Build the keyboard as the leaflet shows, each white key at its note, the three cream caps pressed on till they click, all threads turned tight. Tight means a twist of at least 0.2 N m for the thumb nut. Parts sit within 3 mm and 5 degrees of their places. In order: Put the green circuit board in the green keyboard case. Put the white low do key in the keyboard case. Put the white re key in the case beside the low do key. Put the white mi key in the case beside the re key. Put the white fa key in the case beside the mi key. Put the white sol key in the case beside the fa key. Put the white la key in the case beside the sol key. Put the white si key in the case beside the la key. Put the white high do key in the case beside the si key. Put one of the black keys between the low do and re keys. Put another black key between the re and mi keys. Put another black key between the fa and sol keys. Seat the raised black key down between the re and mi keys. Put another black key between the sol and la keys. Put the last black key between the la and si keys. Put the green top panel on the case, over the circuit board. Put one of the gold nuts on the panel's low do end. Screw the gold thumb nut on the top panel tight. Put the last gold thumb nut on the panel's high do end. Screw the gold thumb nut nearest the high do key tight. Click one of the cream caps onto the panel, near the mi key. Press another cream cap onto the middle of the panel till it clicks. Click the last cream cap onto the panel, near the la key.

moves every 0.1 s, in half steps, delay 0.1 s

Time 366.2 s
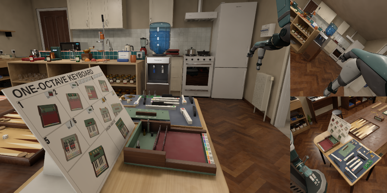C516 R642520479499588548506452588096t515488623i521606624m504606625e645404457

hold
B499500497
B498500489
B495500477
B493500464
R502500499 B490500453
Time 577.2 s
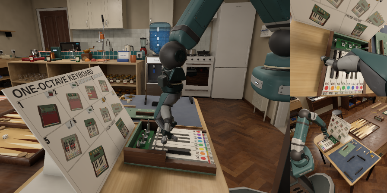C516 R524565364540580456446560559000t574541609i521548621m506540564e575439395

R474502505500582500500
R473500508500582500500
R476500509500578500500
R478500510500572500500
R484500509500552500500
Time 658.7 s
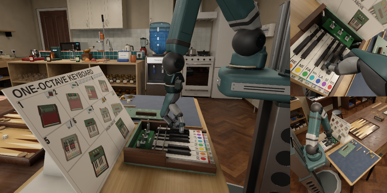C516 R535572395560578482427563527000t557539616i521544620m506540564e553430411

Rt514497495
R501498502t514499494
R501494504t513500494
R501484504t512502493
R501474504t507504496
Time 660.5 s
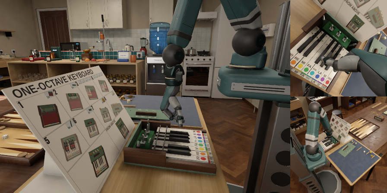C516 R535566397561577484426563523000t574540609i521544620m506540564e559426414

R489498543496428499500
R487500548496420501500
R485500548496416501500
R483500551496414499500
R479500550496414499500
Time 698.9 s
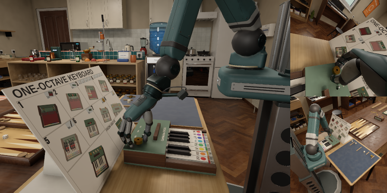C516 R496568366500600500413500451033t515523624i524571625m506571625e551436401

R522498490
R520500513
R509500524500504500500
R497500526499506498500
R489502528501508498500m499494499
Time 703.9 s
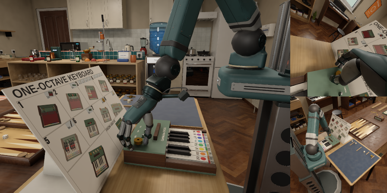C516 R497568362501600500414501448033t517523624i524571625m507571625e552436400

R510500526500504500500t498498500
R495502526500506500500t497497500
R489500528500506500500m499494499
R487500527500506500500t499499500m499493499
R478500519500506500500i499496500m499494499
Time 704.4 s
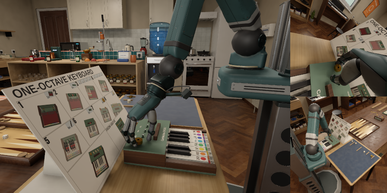C516 R499568367500600500413500451037t515523624i525575625m507575626e552435402

R471502506i499494500m500498500
R468500490i499494500m500501500
R473500479500498500500i500498500
R490500474500496500500i500501500
R505500474500494500500
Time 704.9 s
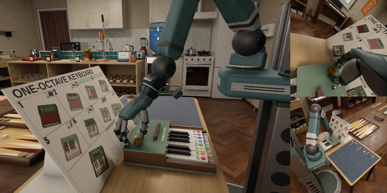C516 R492568367500600500412500453033t515522624i524570625m506571625e550437402

R513498473500494500500
R511500474500494500500t506505500
R507500481t507508500
Rt507510500
Rt505510499
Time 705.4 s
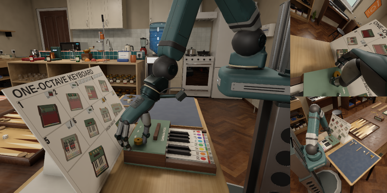C516 R494568362500600501414501449039t514517625i524571626m506571625e551437400

R498498499t503509499
Rt500509499
Rt499508499
R509498502t498507499
R522498504500498500500t497506499
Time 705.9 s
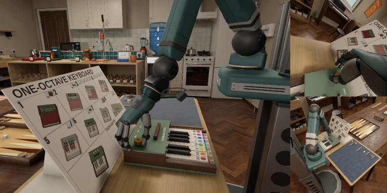C516 R495569361501600500414501449034t519523625i524571626m506571625e551437400

R529498513t497505499
R529500521500500500500t498499500
R514500525500504500500t499495500
R500500527500506500500
R492500529500508500500
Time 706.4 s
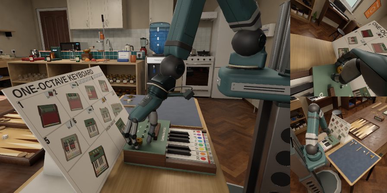C516 R500568365500600500414500449032t516526624i524571626m506575626e553435401

R487500529500508500500m500493499
R481502520t500499500i499496499
R472502510502504499500i499494499m500496499
R467500495i499493499m500500499
R467498480500500500500i500497500m500502500
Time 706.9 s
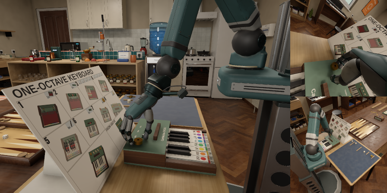C516 R496568369500600500412500453033t515523624i524572625m506570625e551435403

R482500474500498500500i500500501
R501500475500494500500i500502500
R511500472500494500500
R513500471498494501500t506504500
R519500480498496501500t508508500
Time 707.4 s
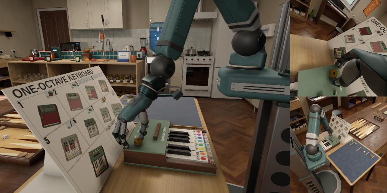C516 R493568364501600501413501450040t509516624i524571625m506571625e550437401

R530500496498496501500t508511500
R532498511t505511499
R531498522500500500500t500503500
R515500525500504500500t498498500
R499502525500506500500
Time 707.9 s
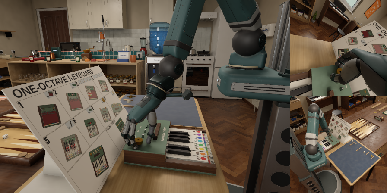C516 R500568364500600500414500448031t518526624i524571625m507573626e553435400

R490502530500506500500m500494499
R487500529502506499500t499499500m499493499
R481500522501506498500i499497500m499493499
R472500510i499494500
R467500493500502500500i499493500m501500500
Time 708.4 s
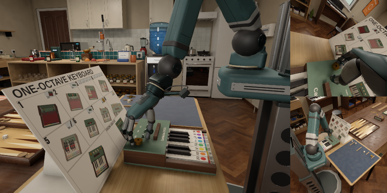C516 R497568369500600500412500453035t515523624i525576626m506570625e552435403

R469500480i500497500m500502500
R482500474500496500500i500500499m500502500
R501500475500494500500i500501500
R511498472499494502500
R513500473498494501500t506505500i500501500
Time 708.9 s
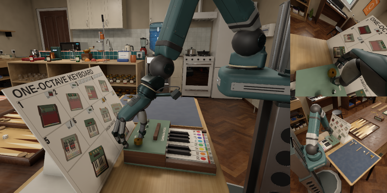C516 R492568365501600501413501451037t510518624i524570625m506571625e550437401

R519500480t508508500
R529500494500496500500t508510500
R532498510t505510499
R529500523500500500500t500502500
R515500525498504501500t498499500
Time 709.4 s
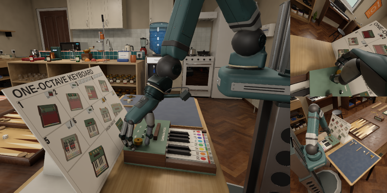C516 R498568362500600501415501448032t518524624i524571625m506571625e553436400

R500500527500506500500t497497500
R492500529500508500500m500495499
R487500529499508498500m500493498
R481502522
R472502510502504499500i499494500m500496499
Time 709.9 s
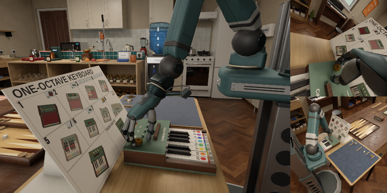C516 R498568368500600499412500452037t515522624i525576626m506573625e552435403

R467500493i499493499m500500501
R469500480500500500500i499497500m500502501
R482500474500496500500i500501500
R501500475500494500500
R511498474500494500500
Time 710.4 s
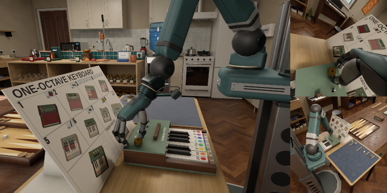C516 R492568366501600500412501453035t513520624i523570625m506571625e550437402

R513500473498494501500t506505500
R519498480499494502500t508508500
R529498494t508510500
R532498510t505510499
R529500523t501503500
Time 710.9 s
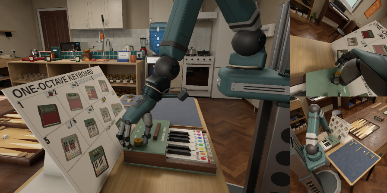C516 R496568362500600500415500448034t516522625i524571625m506571625e552436400

R516500527499504498500t498499500
R499500525499506498500t497497500
R491502527499506498500m500494499
R487502529500506500500m499493498
R481502522502506499500i499497500m499493498
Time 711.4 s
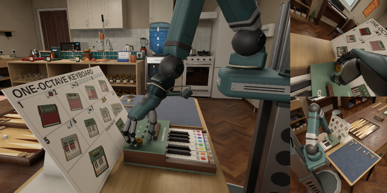C516 R499568367500600500413500451037t515523624i525574626m507576626e553435402

R472500510i499494499m500495498
R467500495i499493499m501500500
R467500480500500500500i499497499m500502501
R482500474500498500500i500501500
R501500475500496500500
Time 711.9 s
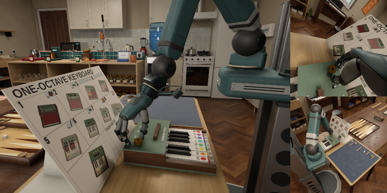C516 R492568367500600500412501453032t515523624i524569625m507570625e550437402

R511498474499494502500
R513500471499494502500t506504500
R508498477500496500500t508507500
R502498487500498500500t509511500
Rt506512499
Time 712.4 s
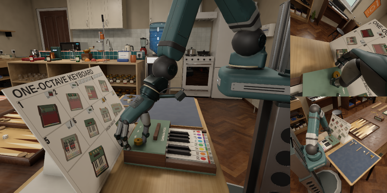C516 R494568362501600500414501449041t513515625i524571625m506571625e551437400

Rt504512499
hold
Rt499509498
R507500502
R523500506500498500500t496507498
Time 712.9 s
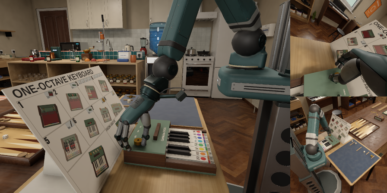C516 R494568361501600500414501449033t520523625i524571625m506571625e551437399

R531498512t496505499
R531498520500500500500t496500500
R518500526500504500500t498495501
R501500527500506500500t499494501
R492502529500506500500t500495501m500495499
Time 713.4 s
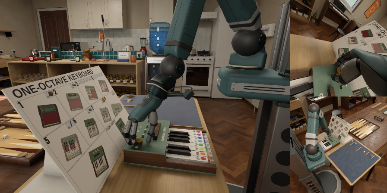C516 R500568364500600500414500449031t515528623i524571625m507576626e553435401

R488502531500508500500m500493498
R482502524m500493498
R472502512501504498500t500499500i499494500
R467500495i499493499m500500501
R467500480500500500500i499497500m500502501
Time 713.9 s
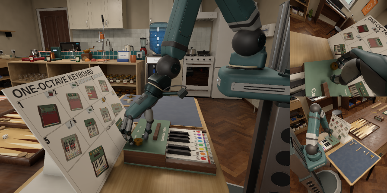C516 R496568369500600500412500453033t515523624i524573626m507569624e551435403

R482500474500496500500i499500500
R499500475500494500500i500501500
R509498473499494502500
R513498471498494501500t505504500
R519498480t508508500
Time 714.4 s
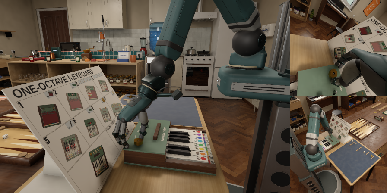C516 R493568364500600500413501451039t509516624i524571625m507571625e550437401

R529498492498496501500t509511500
R534500509t506510499
R531500522500500500500t501503500
R516500527500504500500t498499500
R499500525500506500500t497497500
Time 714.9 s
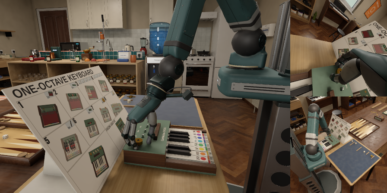C516 R500568363500600500414500448031t518525624i524571625m507573626e553435400

R491502527500506500500
R487500529502506499500m499493498
R482500524501506498500m499493498
R472500512499506498500m499495498
R467502495i499494499m501500500
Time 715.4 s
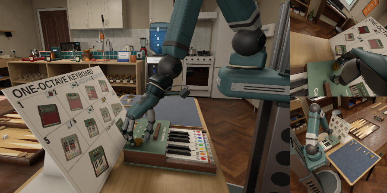C516 R497568369500600500412500452036t515522624i525576626m506570625e552435403

R467500480500500500500i499497500m500502501
R480500475500496500500i500500501
R499500475500494500500i500501500
R511498474501494502500t502503500
R513500473500494500500
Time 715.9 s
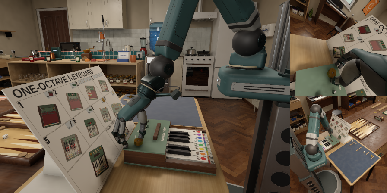C516 R492568365501600500412501452038t510518624i524571626m506571625e550437401

R519500480498494501500t507508500
R527498492t508510500
R531498508t506510499
R531500520500500500500t501504499
R518500526500502500500t498499500
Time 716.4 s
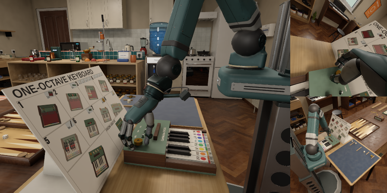C516 R498568362500600500414500449032t517524624i524571625m506571625e552436400

R501500527500506500500t497497500
R492502529500506500500
R488502531502506499500m500493498
R481502522501506498500m500493498
R472500510499506498500i499494500
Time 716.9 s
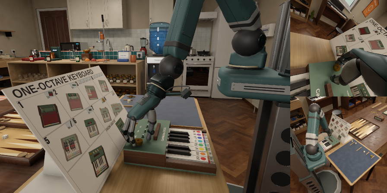C516 R498568368500600500413500451037t515523624i525576626m506573626e552435402

R467500495i499493499m501500500
R470500482500500500500i499497500m500502501
R482500474500496500500i499500500
R499500473500494500500i500501500
R509498474501494502500t502502500
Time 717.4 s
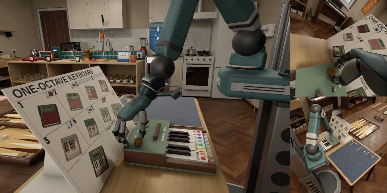C516 R492568366501600500412501453035t513521624i523570625m506571625e550437402

R513498473501494502500t506504500
R519498480498494501500t508507500
R527500492t509510500
R531500508t506510500
R531500520500500500500t500503500
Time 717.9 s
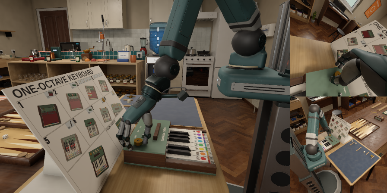C516 R496568361500600500414500449034t516522624i524571625m506571625e552436400

R518498526500502500500t498499500
R500500527500506500500t497497500
R492502529499506498500
R488502531501506498500m500493498
R482500524502506499500m500493498
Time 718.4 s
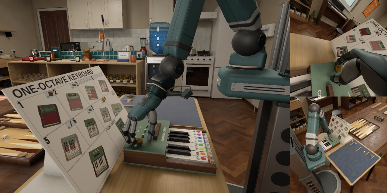C516 R499568367500600500413500451037t516523624i524574625m506576627e553435402

R472500512500506500500i499494500m500495498
R467500495500502500500i499493500m500499500
R467500480m500502501
R480500475500496500500i500500499
R499500475500496500500i500501500
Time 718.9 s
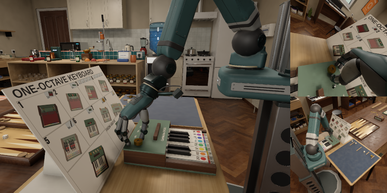C516 R492568367500600500412500453032t516523625i524570626m506570625e550436403

R511498472500494500500
R513500471498494501500t505504500i500501500
R513500488t507507500
R515500516498502501500t508511499
R514498525t505511499
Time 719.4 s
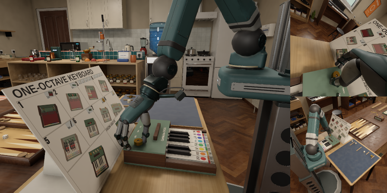C516 R494568362501600500414501450040t513516625i524571625m506571625e551437400

R509498516500502500500t503507499
Rt499500500
Rt498497500
Rt497496500
hold
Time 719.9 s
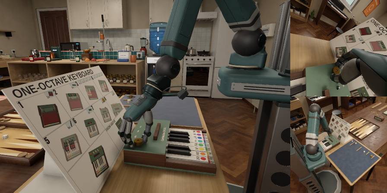C516 R496568365500600500413500451031t517525624i524571625m506571625e552436401

hold
R501500498
R507500488500496500500
R514500477500494500500
R522500490
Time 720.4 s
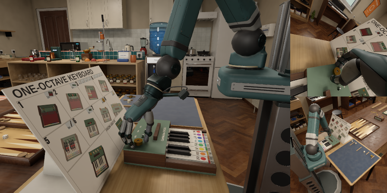C516 R497568364500600500414500450034t515522624i524571625m506571625e552436401

R522500512
R509500524500504500500
R496500528500506500500
R489502528500506500500m499494498
R487500527500506500500m499493498
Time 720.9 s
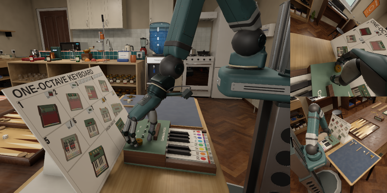C516 R499568367500600500413500451037t515522624i525574625m507576626e553435402

R478500519500506500500i499496500m500494498
R469500507i498494499
R468500490i499494499m500501500
R473500479500498500500i500498500m500502501
R490500474500496500500i500501500
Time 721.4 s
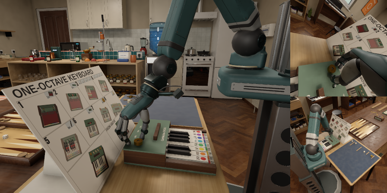C516 R493568368500600500412500453033t515522624i523570625m506570624e550436403

R505500474500494500500
R511500474500494500500t503503500i500501500
R514500475500494500500t506505500
R521498486t507508500
R529498498498498501500t507510500
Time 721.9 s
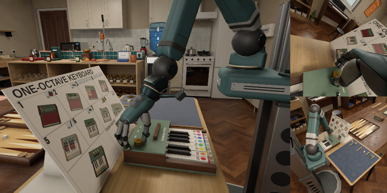C516 R495568362501600501414501449039t513517625i524571625m506571625e551437400

R531498512t504508500
R527500521t500501500
R510500526500504500500t498498500
R496502528500506500500t497497500
R490502530499508498500m500494499
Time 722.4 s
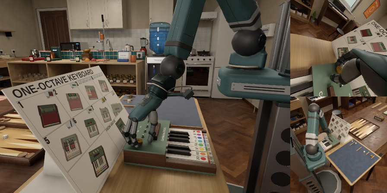C516 R499568366500600500414500450035t516524624i524571625m507576626e553435401

R487502527501506498500t499499500m500493498
R478500519502506499500i499496500
R471500506i499494499
R468500490i499494499m500501500
R473500479500498500500i500498500m500502501
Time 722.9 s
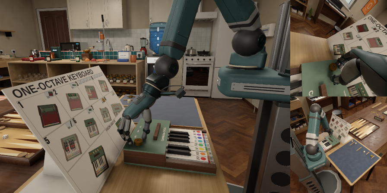C516 R494568369500600500411500454032t515523624i524571625m507569624e551435403

R490500474500496500500i500501500
R505500474500494500500
R513498473500494500500t503502500i500501500
R516500475498494501500t506505500
R520500484498496501500t507507500
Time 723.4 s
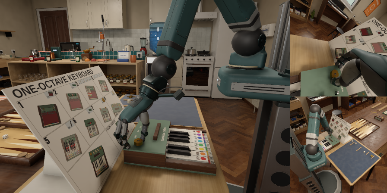C516 R494568363501600501413501450040t510516625i524571625m507571625e551437401

R529498498t506509499
R531498514t504507499
R526500524t500501500
R510500526500502500500t498498500
R495502526500506500500
